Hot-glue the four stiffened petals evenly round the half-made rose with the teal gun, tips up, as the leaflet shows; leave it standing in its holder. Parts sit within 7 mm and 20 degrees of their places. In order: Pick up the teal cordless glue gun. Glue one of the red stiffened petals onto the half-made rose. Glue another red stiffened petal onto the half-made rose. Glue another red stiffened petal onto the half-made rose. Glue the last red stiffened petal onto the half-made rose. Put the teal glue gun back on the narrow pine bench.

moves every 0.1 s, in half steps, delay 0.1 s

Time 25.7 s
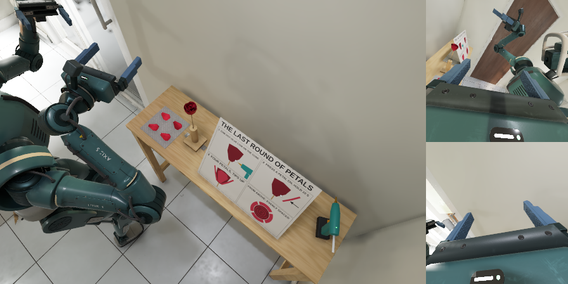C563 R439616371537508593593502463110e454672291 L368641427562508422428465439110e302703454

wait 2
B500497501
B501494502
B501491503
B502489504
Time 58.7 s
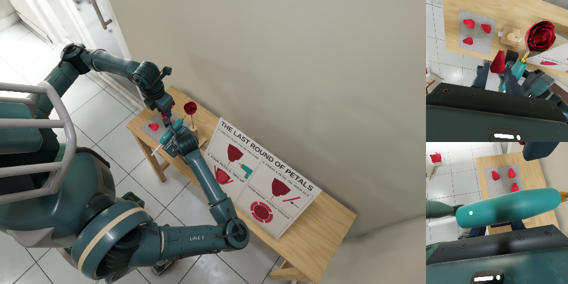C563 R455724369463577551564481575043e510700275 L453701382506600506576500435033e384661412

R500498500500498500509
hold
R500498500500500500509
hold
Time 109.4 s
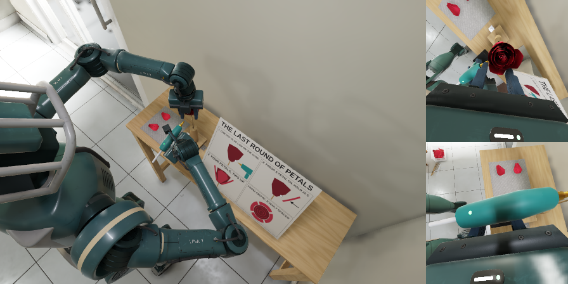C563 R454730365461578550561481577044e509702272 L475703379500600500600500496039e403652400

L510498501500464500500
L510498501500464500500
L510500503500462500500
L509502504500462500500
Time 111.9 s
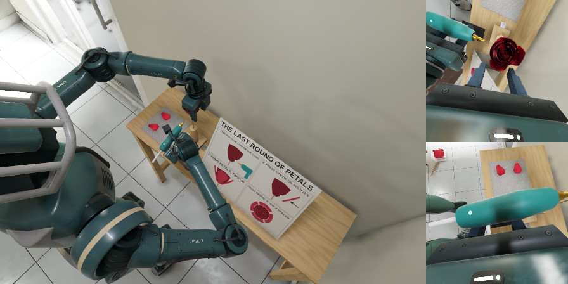C563 R454731365461578550561481577044e509702272 L484702381500600500556500583047e410651394

L502476499
L503444497
L485430502508500494500
L460438510516498486500
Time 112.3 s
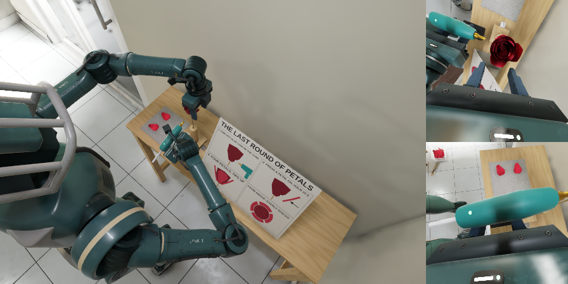C563 R454730366461578549561481577044e509702272 L484697381500600500556500583050e411651393

L444460518519498482500
L440478517519498482500
L445492514519500484500e445542545
Re504494501 L447498513518500486500e477622531
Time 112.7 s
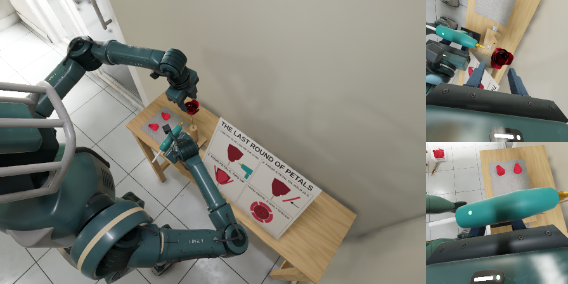C563 R454730366461577550561481577044e509702272 L475688384511599513554483582050e399645402

Re504492501 L450504518515498489500e487640519
L451508522513496489500e479608511
L449510520513496491500e468570512
L438526523511498490500e451566514
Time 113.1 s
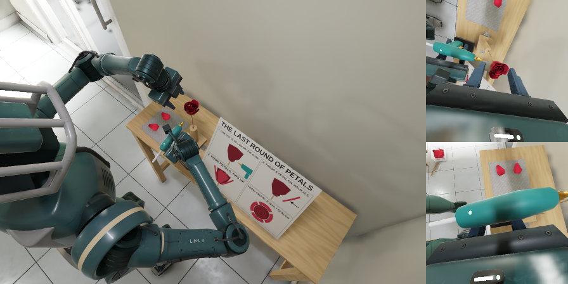C563 R454730366461578549561481577044e510701272 L464687387521595524551469580050e393667407

L424544530511498490500e427568518
L420564531e411568518
L425580528500496500500
L437592527495496505500
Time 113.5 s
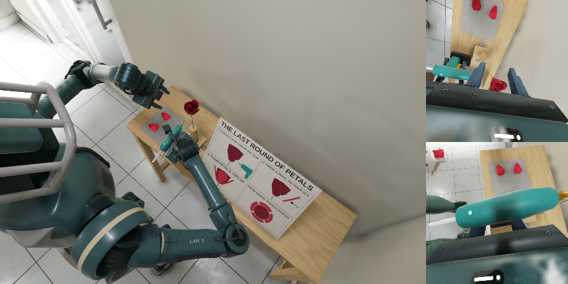C563 R454731365461578549561481577044e510701272 L450695392527591531548460578050e379681411

L446600525492498508500
L455604523487498511500
L459606522484498512500
L465608522484498512500
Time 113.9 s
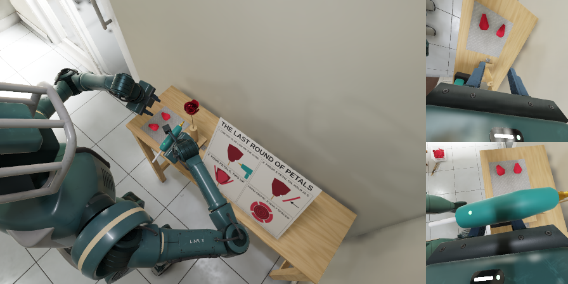C563 R454730365461578549561481577044e510701272 L438715398522594526548467581050e362691411

L470610521484498512500
L474610520484498514500
L477608519484498514500
L479602515484498514500
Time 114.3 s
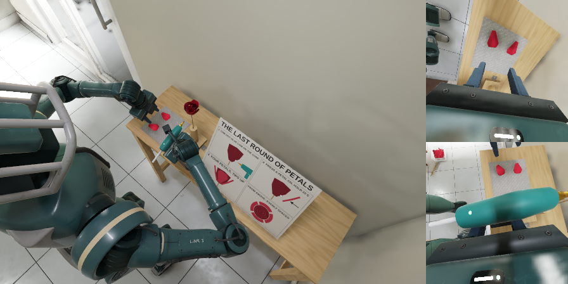C563 R454730365461578549561481577044e510701272 L432738402513598515549481585050e352698408

L484592512484500514500
L492572508486500513500
L498552506491500512500
L501528502494500507500
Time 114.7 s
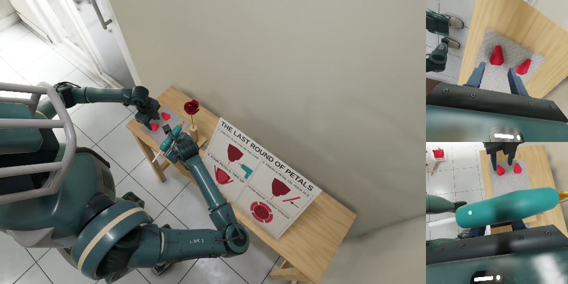C563 R454730365461578549561481577044e510701272 L428757405502600503550496587050e352703405

L502510501497500503500
hold
hold
L500504500500494500497
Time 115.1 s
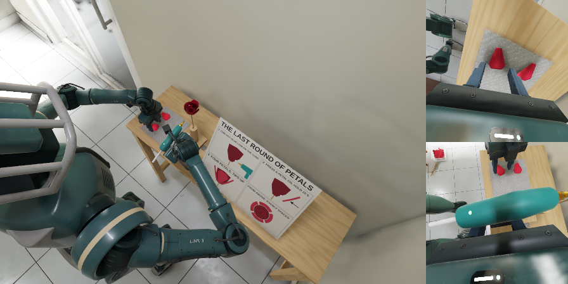C563 R454730365461578549561481577044e510701272 L429761405498600500550501587050e355704404

L498508499500490500496
L499514498500488500500
L501516498500490500497
L501518498500494500500
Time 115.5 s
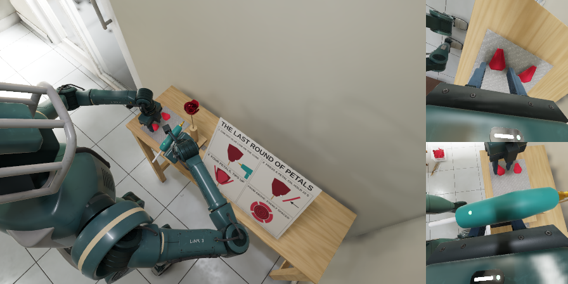C563 R454730365461578549561481577044e510701272 L428763405498600500545500589046e354705404

L500516500
L500510500
hold
hold
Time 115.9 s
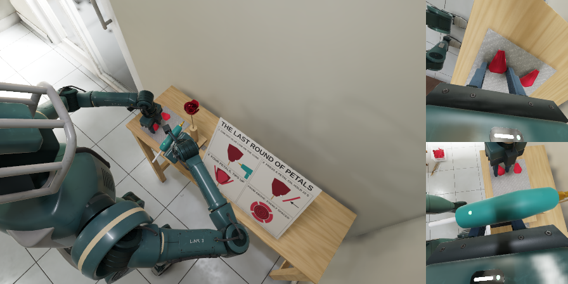C563 R454730365461578549561481577044e510701272 L428766405498600500542501591043e355706403

L500500500500498500497
L500500500500498500496
hold
hold
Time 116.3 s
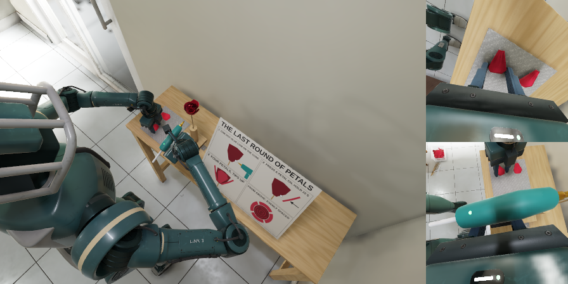C563 R454730365461578549561481577044e510701272 L429766405498600500542501591039e355706403

hold
L500500500500500500497
L500500500500500500496
hold
hold
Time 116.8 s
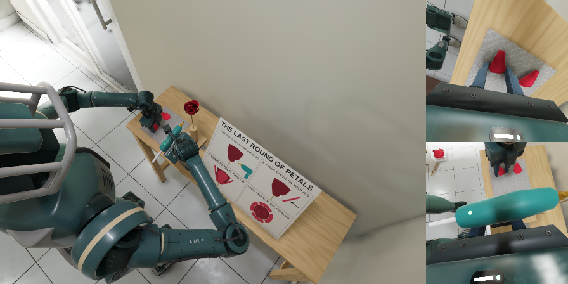C563 R454730365461578549561481577044e510701272 L429766405498600500542501591036e355706403

hold
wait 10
R502494507500502500500 L500480500502502499500
R505490514502506501500 L502458499504506499500
R506490516 L511442499510520494500
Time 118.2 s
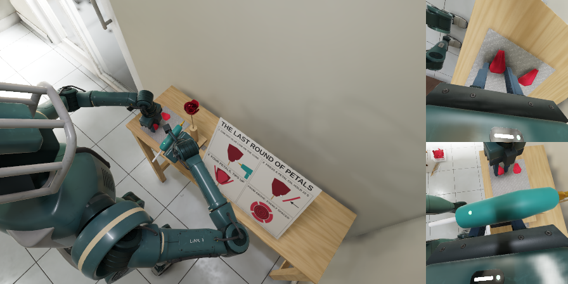C563 R454730366461578550561481577044e510701272 L429763405499600501543499590035e354706403

R505492514500504500500 L517440498517536492500
L523436498523548490500
R501496502 L528436495526554488500
L531436494527556491500
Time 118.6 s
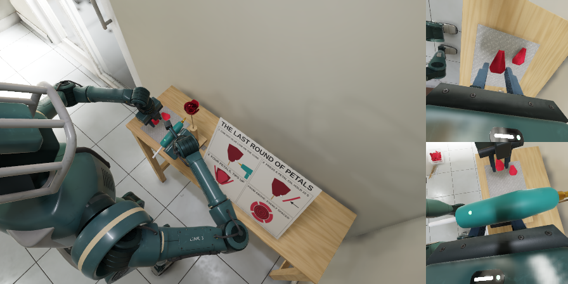C563 R455729369462577551563481575044e510701274 L433750404507599514565485575035e354702406

L531436492527556493500
L532434490526556496500
L530432487525556498500
L529432483524558502500
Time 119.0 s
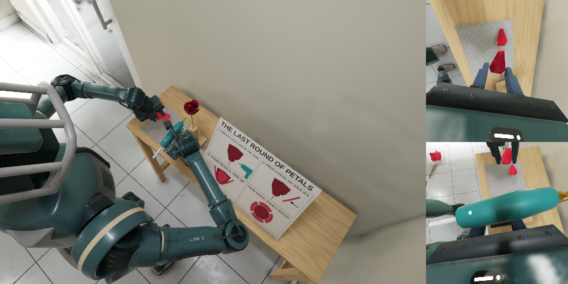C563 R455729369462577551563481575044e510701274 L439737402520594526587471539035e356696409

L528432480523558508500
L531430477519558513500
L530430473516556517500
L528432466509558521500
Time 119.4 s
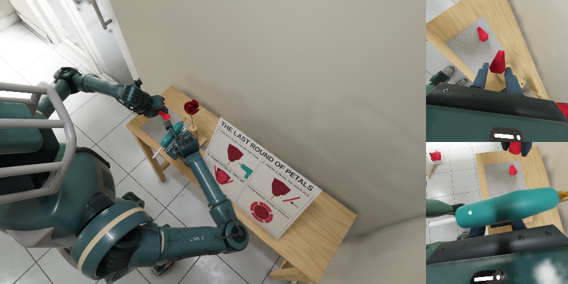C563 R455729369462577551563481575044e510701274 L445722398526591531596474496035e363689412

L524434463504558526500
L523438459494554530500e557434504
L521442452488552530500e555412504
L517450453485544527500e543410501
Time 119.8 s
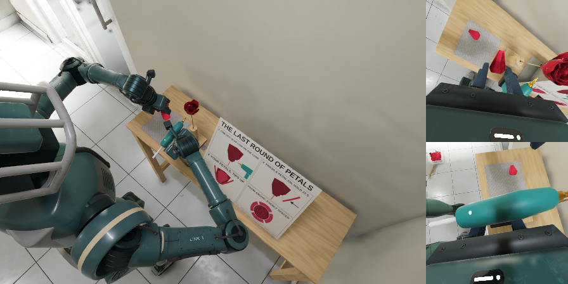C563 R455729369462577551563481575044e510701274 L450709390519596522590492457035e374678413

L511460459483536525500e534426496
L508468469485526519500e531450494
L506480479488518513500
L503490490
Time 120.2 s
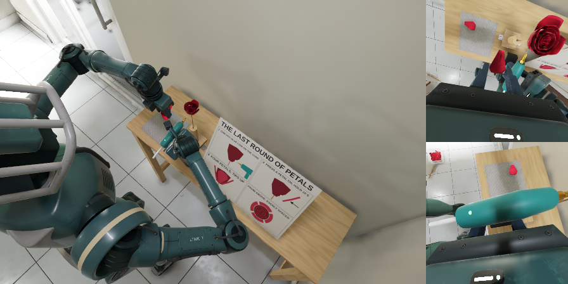C563 R455729369462577551563481575044e510701274 L452701383507599508578499437035e382662412

L501496496
L500500500500500500500
hold
hold
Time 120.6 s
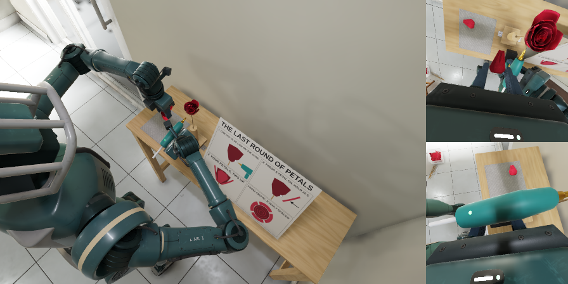C563 R455729369462577551563481575044e510701274 L453701382506600506576500435035e384661412

R505494503
R509490506 L498500499
R509490506
R503496503
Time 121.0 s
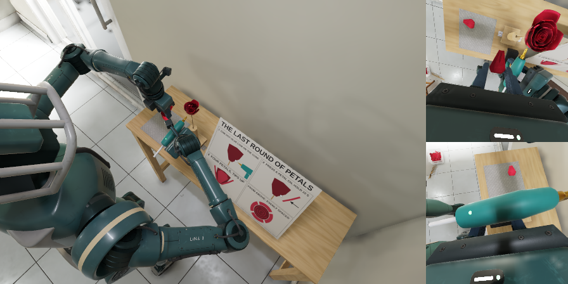C563 R456728369462577551563481575044e510700275 L452701382506600506576500435035e384661412

hold
hold
R500500500500500500508
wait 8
R498496499
hold
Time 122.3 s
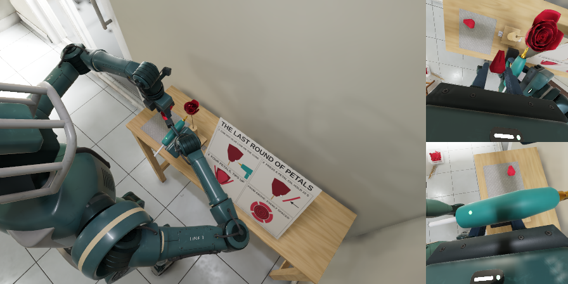C563 R457728370462577551563481575043e510700275 L452701382506600506576500435035e384661412

hold
R501498498
R501496498
hold
hold
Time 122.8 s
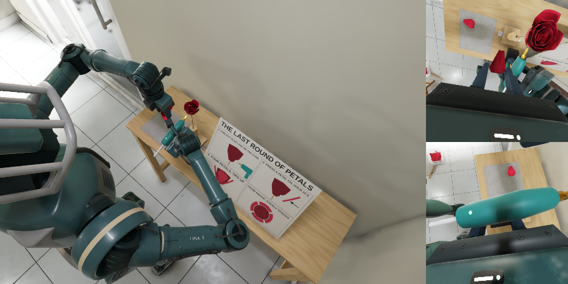C563 R456727369462577551563481575043e510700275 L452701382506600506576500435035e384661412

R498496499
hold
hold
R501498498
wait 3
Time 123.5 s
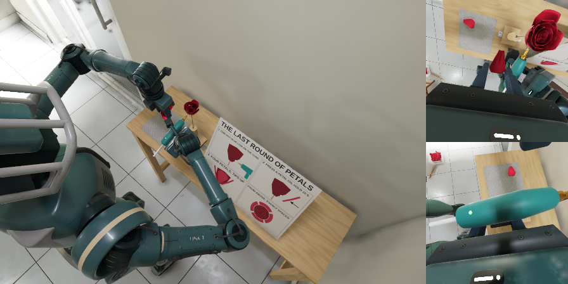C563 R456727369462577551563481575043e510700275 L452701382506600506576500435035e384661412

R500498500500500500508
hold
R500498500500500500508
hold
R500498500502500501508
hold
R500500500501500498508
hold
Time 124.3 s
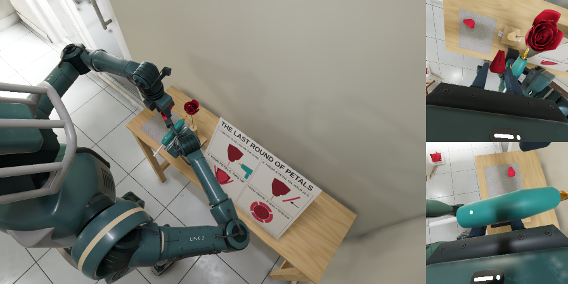C563 R456726369462577551563481575041e510700275 L452701382506600506576500435035e384661412

R500498500500500500500
hold
R501498498
R501500498500500500509
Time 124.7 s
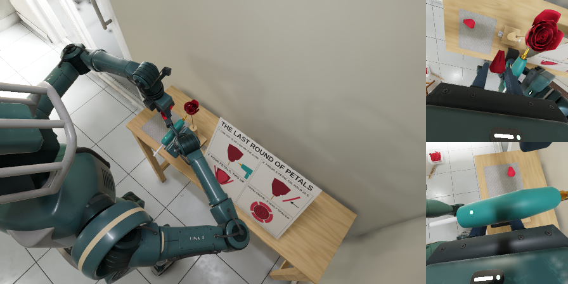C563 R456726369463577551563481575041e510700275 L452701382506600506576500435035e384661412

R498498499
R498496499500500500509
hold
R501496498500500500509
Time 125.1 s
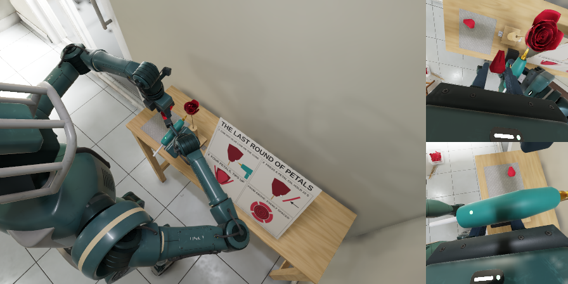C563 R456726369463577551563481575042e510700275 L452701382506600506576500435035e384661412

R501496498
R499496498500500500509
R498496499
R498496499500500500509
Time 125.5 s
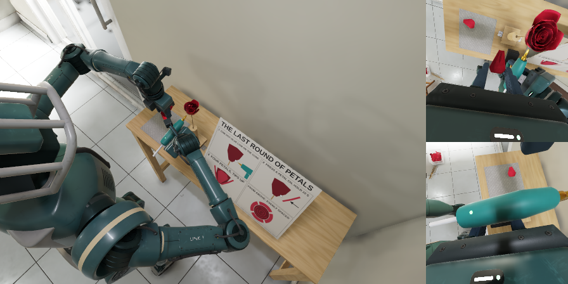C563 R456726369463577551563481575042e511700275 L452701382506600506576500435035e384661412

R501496498
R501496498500500500509
R501496498
R498496499500500500509
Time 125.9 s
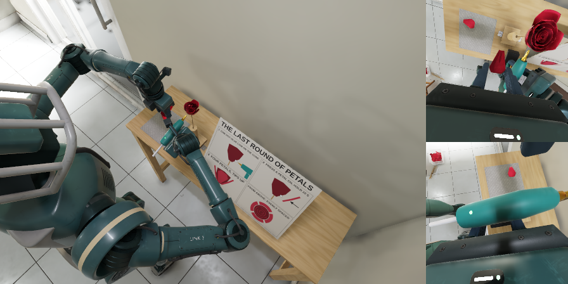C563 R456725369463578551563481575043e511699275 L452701382506600506576500435035e384661412

R498496499
R499496498502500501509
hold
R500498500500500500509
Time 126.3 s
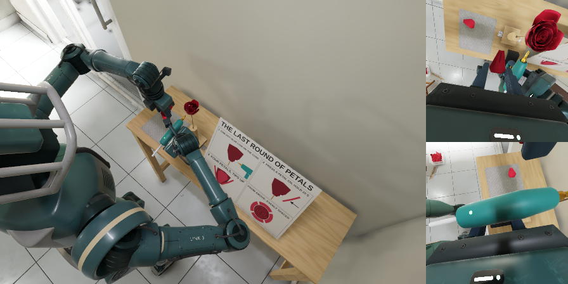C563 R455725368462577551563481575043e511699275 L452701382506600506576500435035e384661412

hold
R500498500500500500509
hold
R501498498500500500509
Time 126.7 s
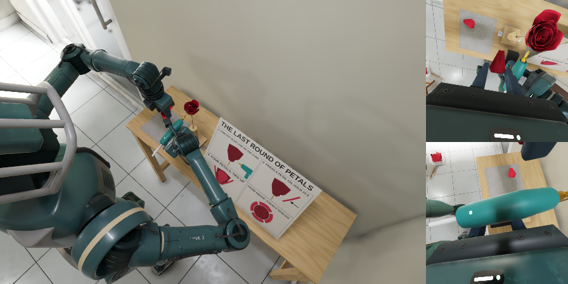C563 R455725368462577551563481575044e511699275 L452701382506600506576500435035e384661412

hold
R500500500500500500509
hold
R500502500500500500509 L502500499
R497516497 L508506492
